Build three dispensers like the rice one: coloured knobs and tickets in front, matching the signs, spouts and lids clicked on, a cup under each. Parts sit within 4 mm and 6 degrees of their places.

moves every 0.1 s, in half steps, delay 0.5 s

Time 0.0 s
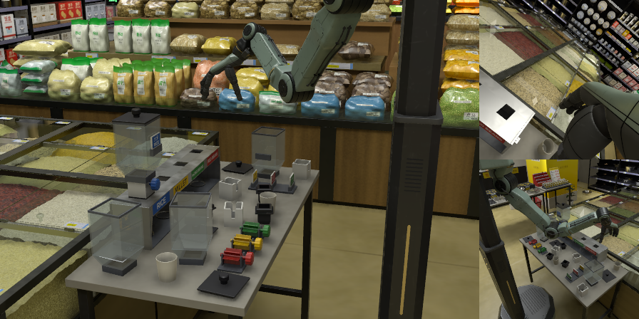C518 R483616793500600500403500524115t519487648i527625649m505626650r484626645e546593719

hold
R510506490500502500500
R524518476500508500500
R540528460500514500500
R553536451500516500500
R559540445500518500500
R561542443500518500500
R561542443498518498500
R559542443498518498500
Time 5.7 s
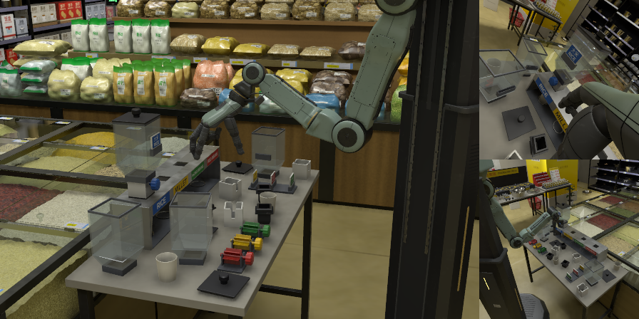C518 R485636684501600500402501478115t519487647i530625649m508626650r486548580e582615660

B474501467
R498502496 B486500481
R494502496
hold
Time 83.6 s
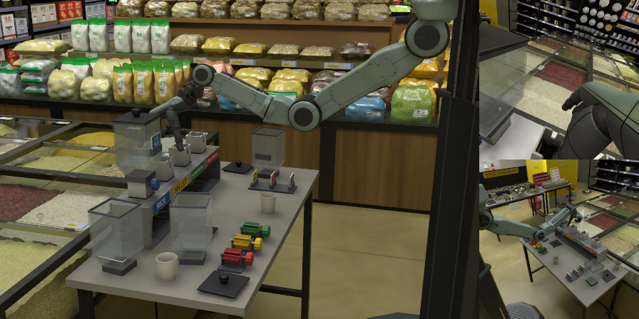C518 R437634697491595469405501530083t519487647i520625648m508552591r486548580e551607687

R542496470506484498500t500511501i500487501
R565496455512476498500t500511500i500489500
R579498443514472498500t500510500i500490500
R585502437514468498500t500511500i500490500
R585506437516466498500t500511500i500490500
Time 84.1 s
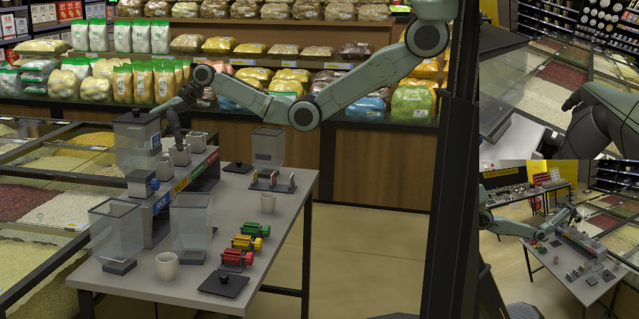C518 R437634697491595469404501528077t520491648i520620649m508552590r486548580e551607687

R583510437516466500500t500511500i500495500
R581514439514466500500t500504500i500495500
R579520439514466500500t500503500i500496500
R575524441516466500500t500503500
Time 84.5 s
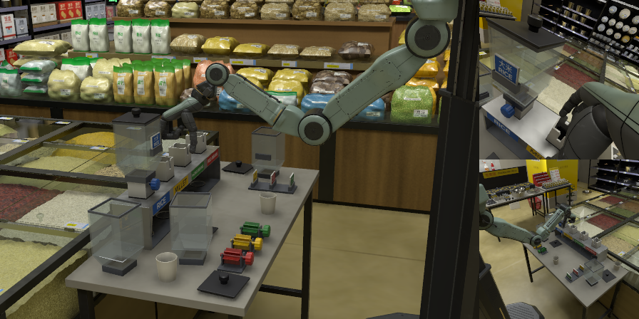C518 R452634687496597477401499511055t520505649i520605650m508552590r486548580e558616683

R571528443516466502500t500505500i500495500m500500499r500500499
R567532443514466502500t499500500i500499500m500501500r501500500
R563536445514466504500t500501500i500499500
R559538447514466506500i499502500m500500501
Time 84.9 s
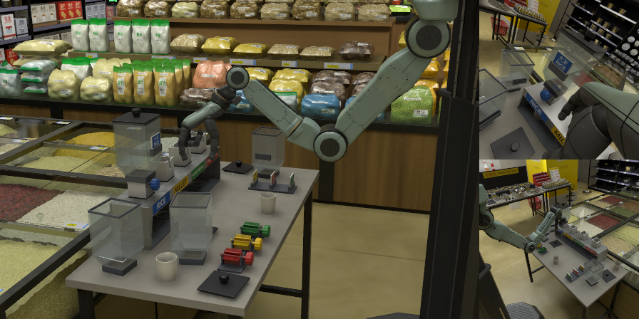C518 R470636674499599488401497486040t520515649i520596650m508552590r486548580e569627676

R557540447514466506500
R553540449514466506500i500501500r499500500
R549542451512468508500
R547544453512468508500
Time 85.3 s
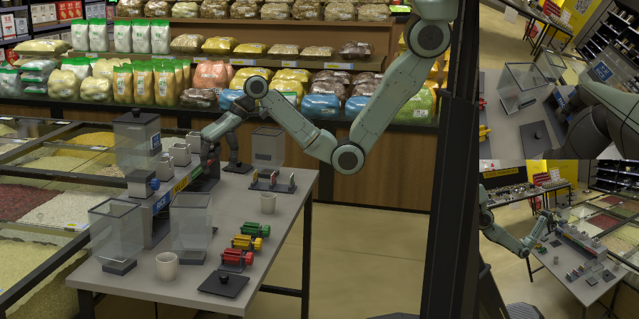C518 R486643662497600500408498462036t519518649i520592650m508553589r487548580e581635670

R543544455512468508500
R539544456510466510500
R534546458508466512500
R530546460508468512500
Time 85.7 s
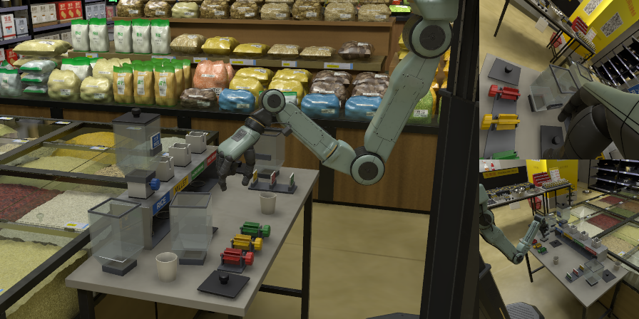C518 R497651651490599510421498439035t520519649i520594650m508553590r487548580e594642665

R526544460510468512500
R524544462508468514500
R524544464506468512500
R522540466506470512500
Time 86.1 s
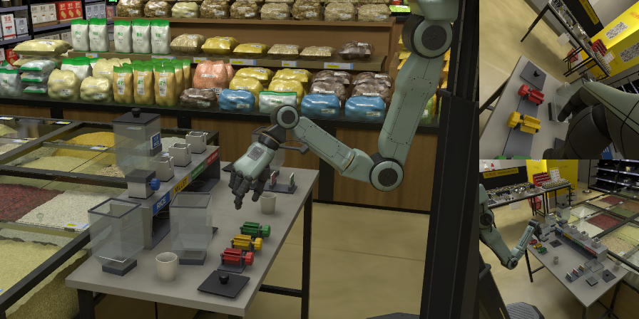C518 R506661642479597515438499421035t520519649i520594650m508553590r486548580e607646663

R512524478504482508500
R504510494
hold
hold
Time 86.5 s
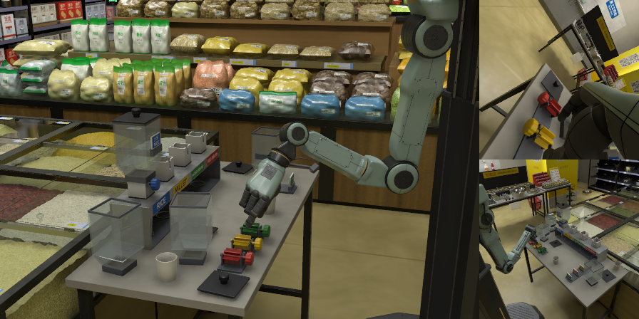C518 R511671633466593514460499409035t520519649i520594650m508553590r486548580e617648662

R502526500500498500500t500501500i500499500
R504552500t500505500i500495500
R502554502
R500540502t500504500i500495500
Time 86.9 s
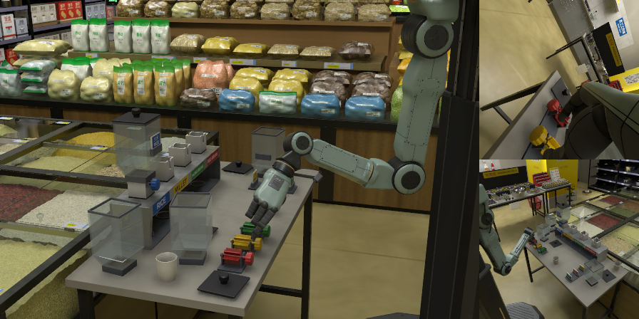C518 R514675629460591513470500405035t520519649i520594650m508553590r486548580e622648662

R500522500t500504500i500495500
Ri500495500
Rt500504500i500495500
Rt500504500i500495500
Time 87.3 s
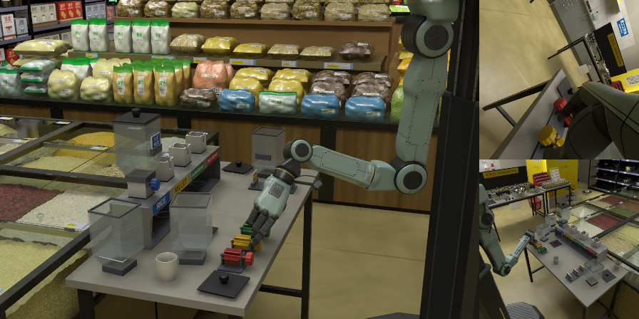C518 R514682629460591512471500404031t520521649i520591650m508552590r486548580e624648663

R500500500t500504500i500495500
Rt499504500i500495500
Rt499500500i500499500
Rt500509498i501491498m500500498r500501498
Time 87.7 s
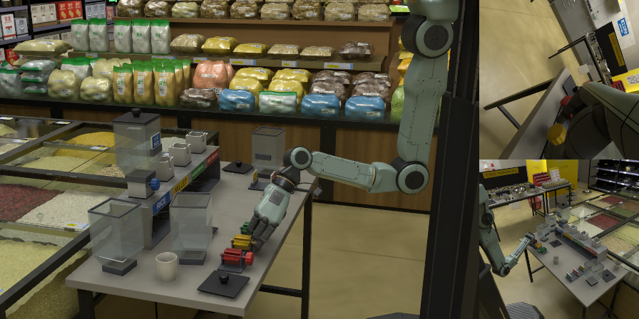C518 R514686630460591512471500404024t520526649i520585650m508552590r486548580e625648663

Rt502519495i503482494m500499496r500500496
R500496500t503526493i504475492
R500470500m500500496r500500496
R496442504t502525493m500500496r500500497
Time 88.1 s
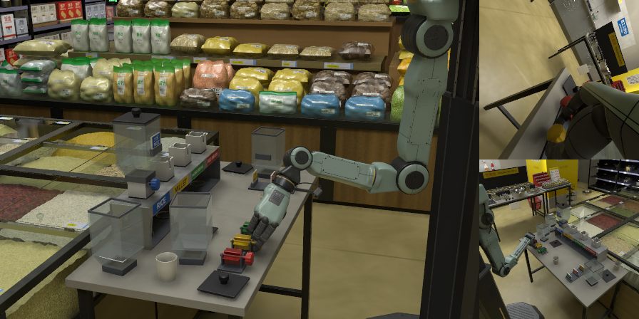C518 R514686630460591512471500404019t519529649i520581650m508552590r486548580e625648663

R480426520m500500496r500500497
R462422540m500500496r500501497
R443430555
R433440563m500500496r500501497
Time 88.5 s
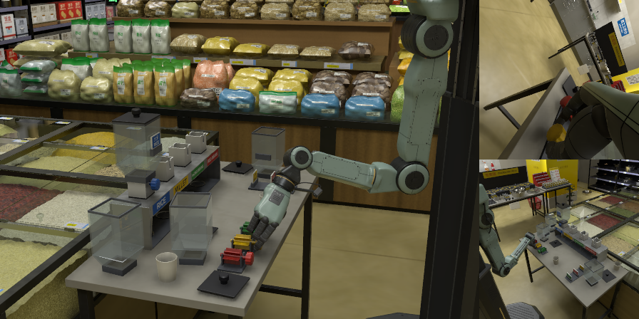C518 R514686630460591512471500404016t520531649i521579650m508552586r486548576e625648663

R431444567
R433442565500500500500m500501497r500501497
R435440565
R435440565
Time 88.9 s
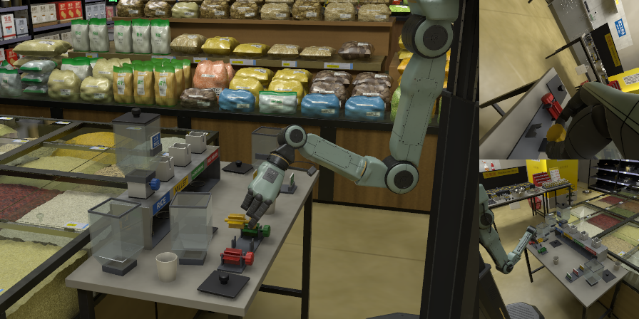C518 R508669635459591512471500404016t520530649i521579650m508552581r486549572e617648663

R435440563t503525493m500501499r500501499
R433440563
R433444565
R431450567
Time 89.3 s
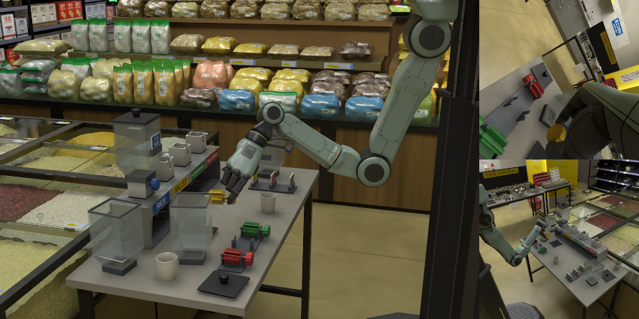C518 R493657650460591512471499404016t520530649i521579650m508553577r486550569e599643666

R429456571
R427464571
R425478573
R425492573
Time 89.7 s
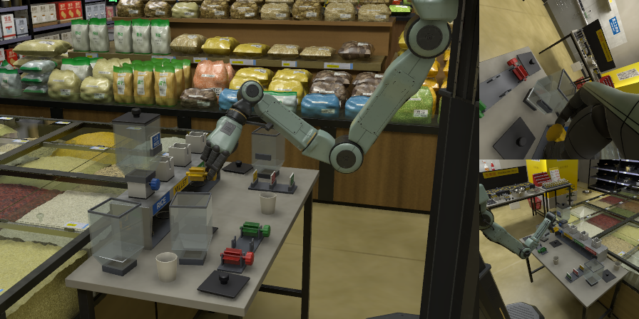C518 R478644664460591512471500404017t520530649i521579650m508554576r486551567e580635673

R437504563
R451510549
R474510526
hold
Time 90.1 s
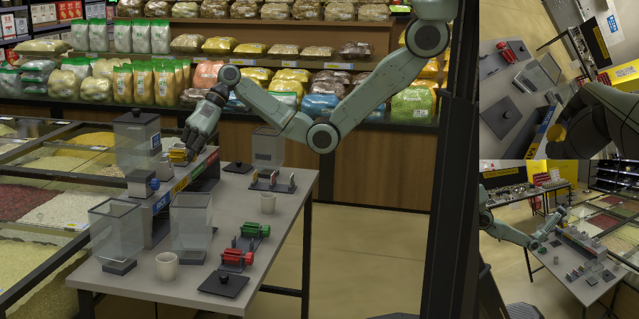C518 R462635679460591512471500404017t520530649i521579650m508554576r486551567e564623681

hold
hold
hold
hold
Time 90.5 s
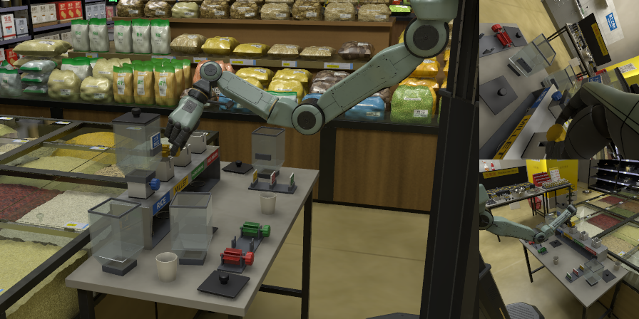C518 R450636692460591511471500404017t520530649i521579650m508554576r486551567e554610689

R500504500502502504500
R500508500502506506500
R500516500502504506500
R500522500
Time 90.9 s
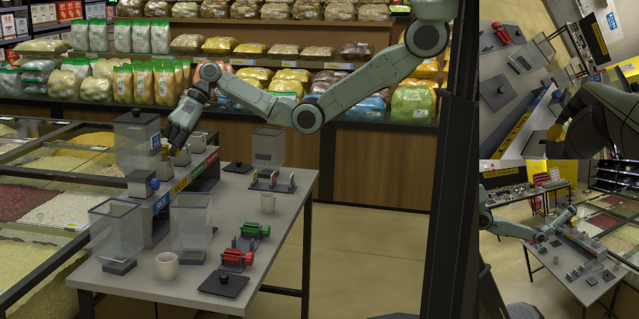C518 R449637692460591512471500404017t520530649i521579650m508554576r486551567e554609690

R500526500500500500500
R500526500
R500528498
R500528498
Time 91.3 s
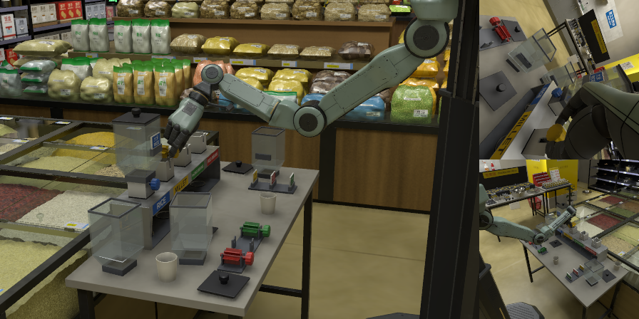C518 R449638692457589514469500405017t520530649i521579650m508554576r486551567e555611689

R500526500
R502524500
R502520500
R500512500
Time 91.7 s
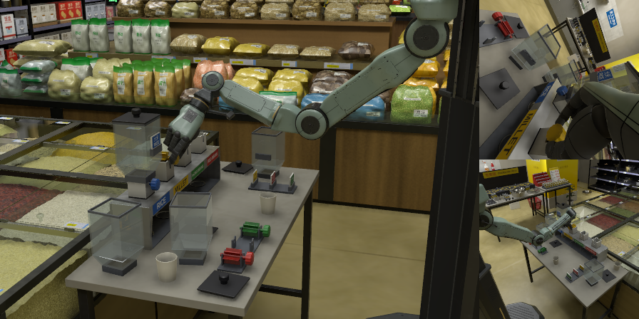C518 R449644692457589514469500405017t520530649i521579650m508554576r486551567e557613688

R500504500
hold
hold
hold
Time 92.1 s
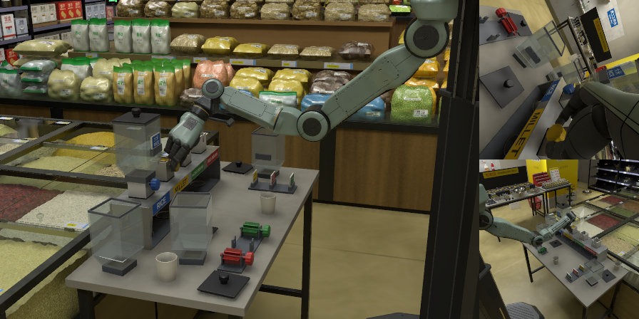C518 R449650692457589514469500405017t520530649i521579650m508554576r486551567e558615688

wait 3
Rt501513497i501488497
Rt500499500i500499500
Ri500501500
hold
Rt500500499i500501500
Rt500499500
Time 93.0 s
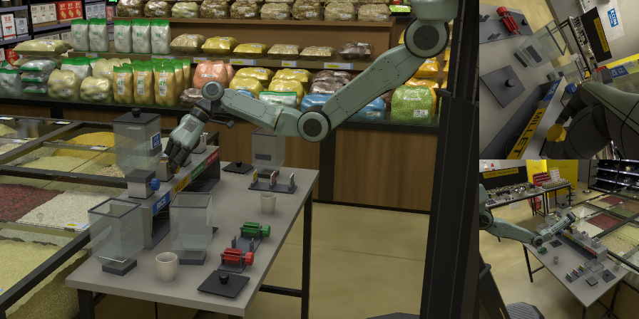C518 R449651692457589514469500405017t520530649i521579650m508554576r486551567e559615688

Rt500496500i500504500m500500501r500500501
Rt500493500i500509500m500499506r500498506
Rt499491500i499511500m500498509r500499506
Rm500498509r500499507
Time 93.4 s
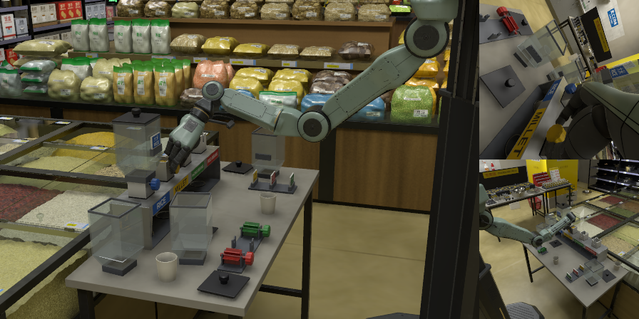C518 R449651692457589514469500405020t520528649i520581650m508554576r486551567e559615688

Rt500497500m500500507r500499506
Rr500499505
hold
Rm500500501r500500502
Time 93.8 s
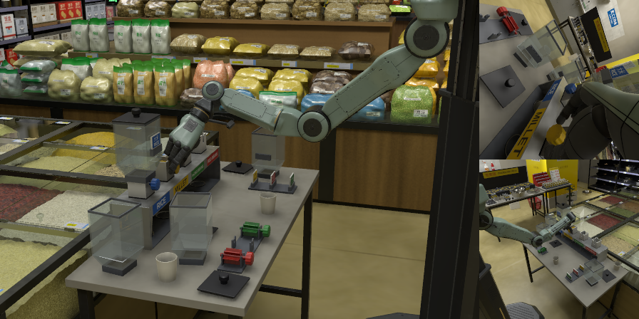C518 R449651692457589514469500405028t520523649i520588650m508553580r486550571e559615688

R500484498m500500501
R500456498
R518452490
R548478473
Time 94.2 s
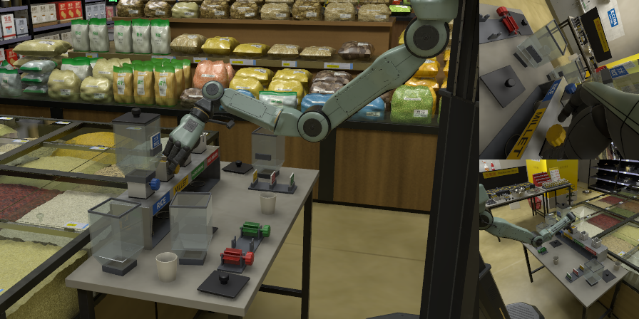C518 R449651692457589514469500405035t519518649i519593650m508552588r486549578e559615688

R571512457498500498500
R581538451
R583552451500498498500
R585554451
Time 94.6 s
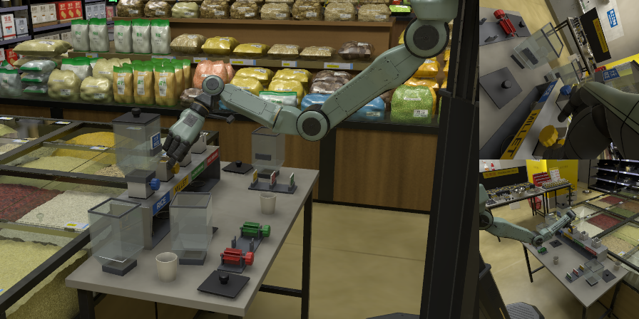C518 R450644692457589514469500405035t520518649i519593650m508552589r486549580e558614688

R585552449
R587546449
R587542447498498496500
R587542447
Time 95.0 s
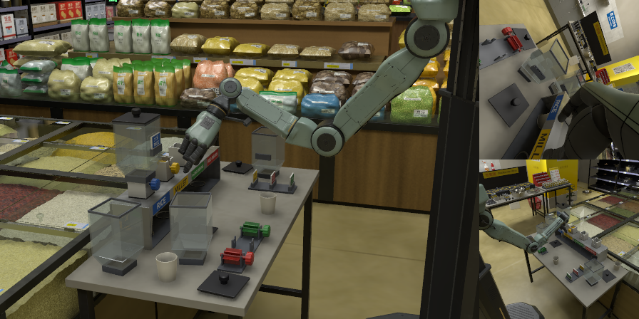C518 R465648683457589514469499405035t520518649i519593650m508552589r486549580e568625683

R587542449
R587540449
R587540449
R587540449500498498500
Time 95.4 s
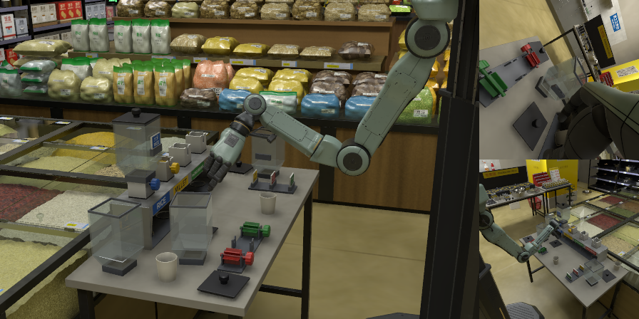C518 R484658672457589514469500405035t520518649i519593650m508552589r486549580e587638675

R579536455
R564530461
R544522475498500498500
R520510488
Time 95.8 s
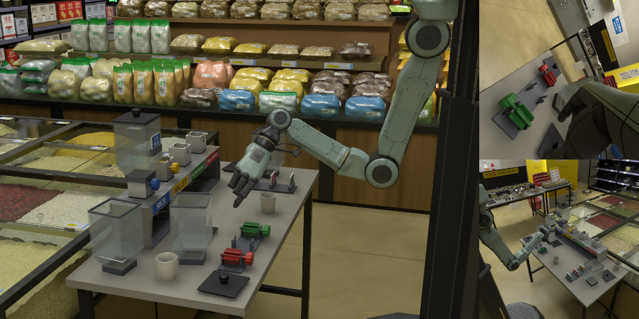C518 R503667661458590513470500405035t520518649i519593650m508552589r486549580e607646668

R502502498
hold
hold
hold
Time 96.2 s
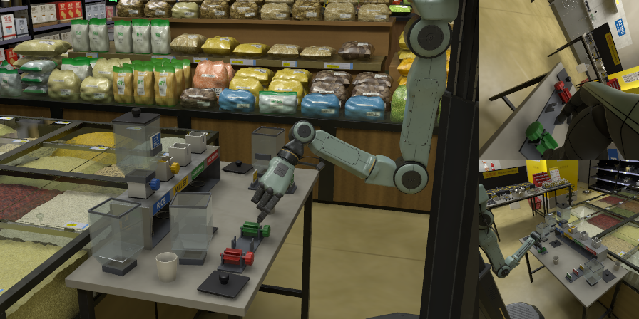C518 R519674652459590513470500404035t520518649i519593650m508552589r486549580e626648664

R500528500t500502500i500498500
R500554502502500498500t500505500i500495500
R502554502
R502540500t500504500i500495500
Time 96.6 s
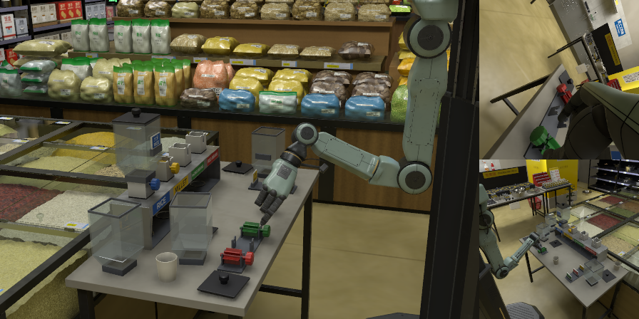C518 R520675651459591512470500404035t520518649i519593650m508552589r486549580e629648663

R500522498t500504500i500495500
R500506500i500495500
Rt499504500i500495500
Rt499504500i500495500
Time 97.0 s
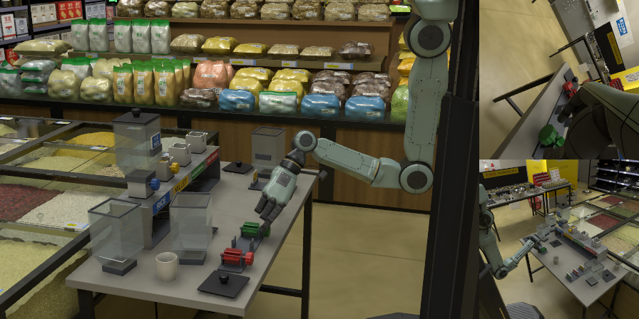C518 R520683651460591513470501404031t520521649i520590650m508552589r486549580e630648663

Rt500504500i501495500
Rt500504500i500495500
Rt500501500i500500499
Rt501508498i501491498m500500499r500500499
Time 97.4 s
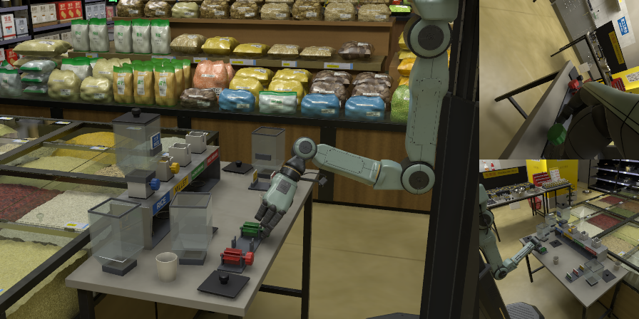C518 R521687651460591513470501404024t520525649i520585650m508552589r486549580e631648663

Rt502518496i503482495m500500496r500500496
R500496500t502525493i504475492
R500472500m500500496r500500496
R498444502t502525493i504475492m500500496r500500497
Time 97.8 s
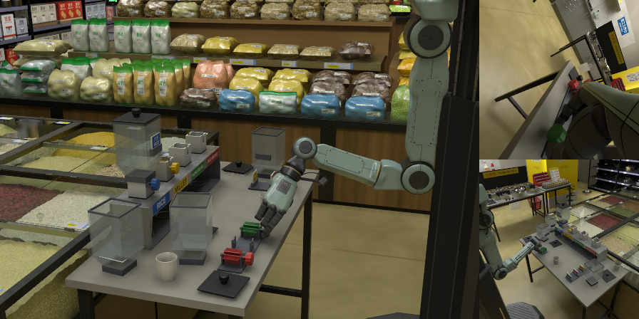C518 R521687651460591513470501404019t519529649i520581650m508552589r486549580e631648663

R484428520m500500496r500500497
R468426542m500500496r500501497
R453434559
R445444569m500500496r500501497
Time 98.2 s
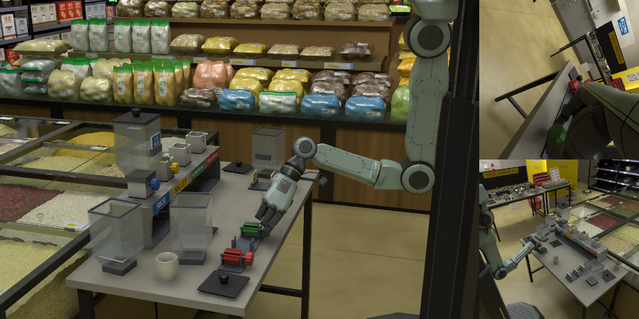C518 R521686651460591513470501404016t520531648i520579650m508552586r486549576e631648663

R443448573500500500500
R443450573m500501497r500501497
R445448571
R445446571
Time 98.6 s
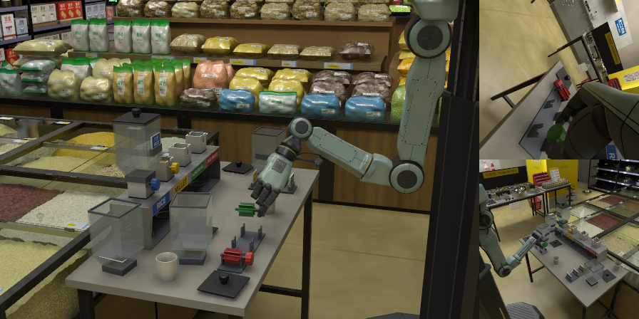C518 R516670657460591513470501404016t519530649i520579650m508553581r486550572e624648664

R445446571
R445446571
R445446571
R443448573
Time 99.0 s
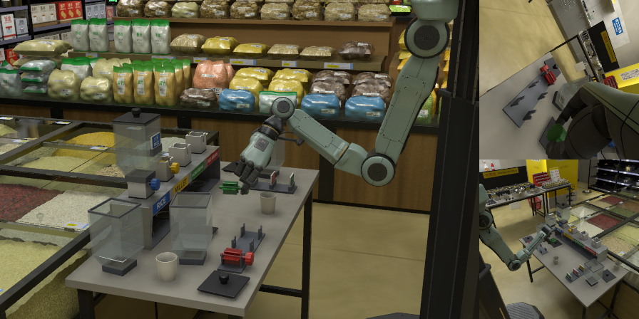C518 R503659673460591512471500404016t519530649i520579650m508553577r486551569e605645671

R443454573
R443458575
R441464577
R439472579
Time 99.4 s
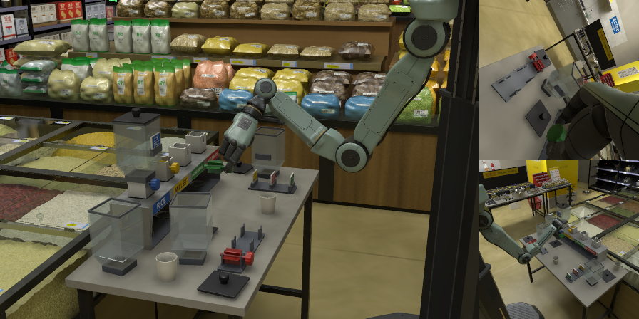C518 R491647689460591512471500404017t519530649i520579650m508554576r486551568e588638681

R441486577
R443496575
R449506565
R457510553
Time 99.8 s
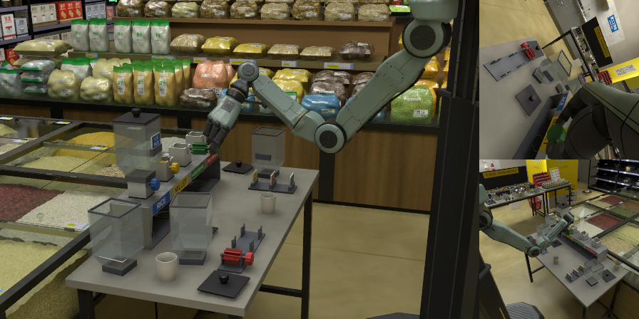C518 R478637705460591512471500404017t519530649i520579650m508554576r486551568e573626693

R476510532
R492504512
hold
hold
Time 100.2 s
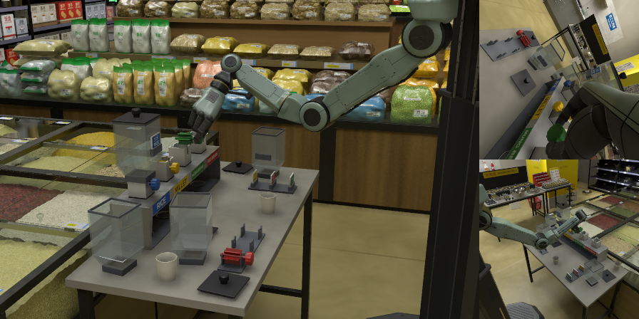C518 R465635722461591512471500404017t519530649i520579650m508554576r486551568e562612703

hold
hold
hold
R500500500
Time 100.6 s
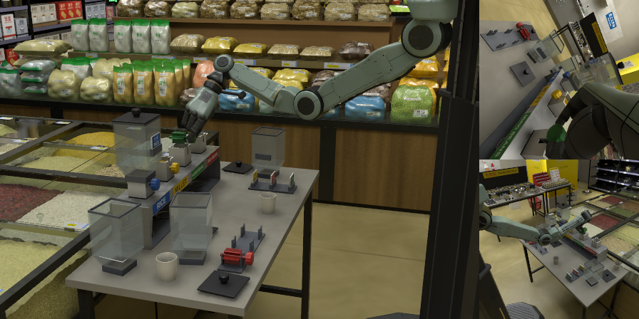C518 R460636728460591512471500404017t519530649i520579650m508554576r486551568e558604708

hold
R498500500
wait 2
R502504498500502504500
R502510498502506508500
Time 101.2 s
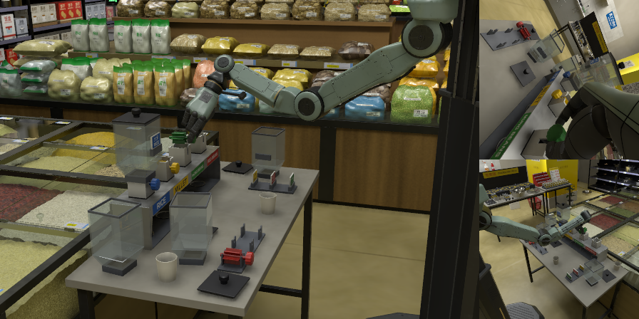C518 R460637728460591513471500404017t519530649i520579650m508554576r486551568e558604708

R502518500
R502522500
R500524500
R500526500
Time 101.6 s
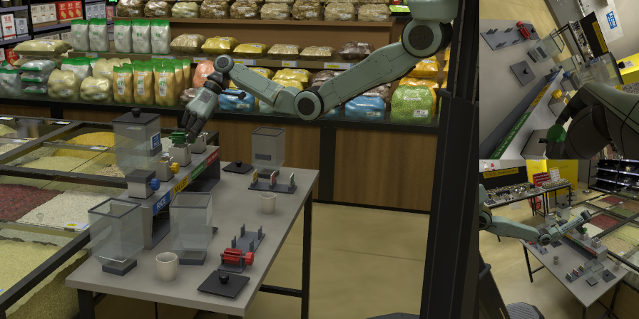C518 R460637728460591513470500404017t519530649i520579650m508554576r486551568e558604708

R500528498
R500528498
R502528500
R502524500
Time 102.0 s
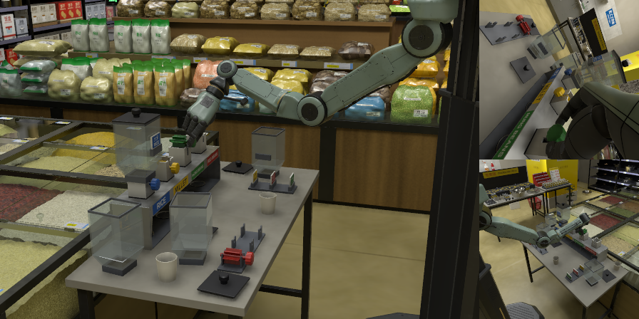C518 R460641728457589515468500405017t519530649i520579650m508554576r486551568e561608706

R500518500
R500512500
hold
hold
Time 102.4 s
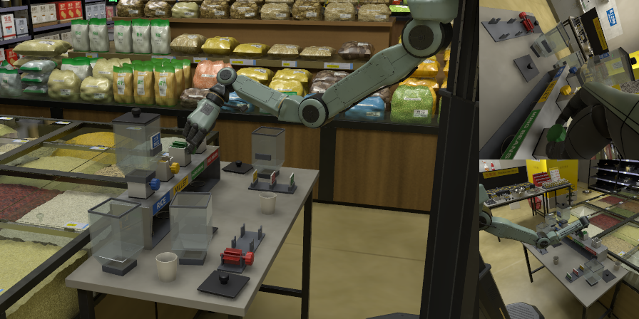C518 R460647728457589515468500405017t520530649i520579650m508554576r486551568e562609706

hold
hold
hold
hold
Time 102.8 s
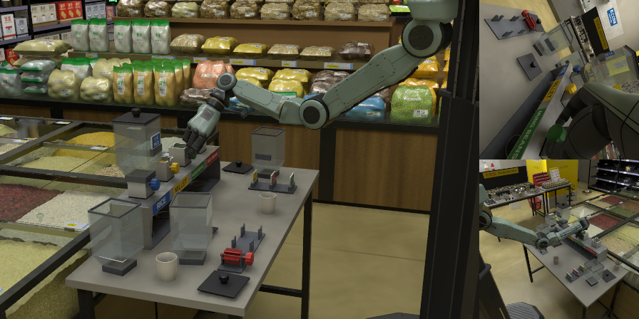C518 R460651728457589514468500405017t519530649i520579650m508554576r486551568e562610705

R500498500
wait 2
Rt503526492i504477493r500501499
Rt502520495i503482495
Rt501507499i501494499r500499500
Rt500499500i499500500r500499501
Rt500499500
Rt500499500i500500499
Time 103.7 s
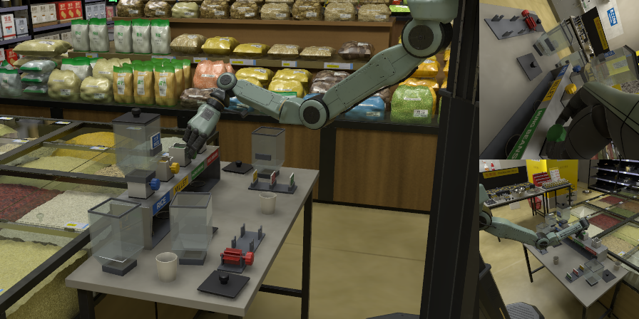C518 R460651728457589515468500405017t519530649i520579650m508554576r486551568e562610705

Ri500500499
Rt500498500i500503500
Rt500494499i500508500m500499504r500499503
Rt500491499i500511500m500500507r500499506
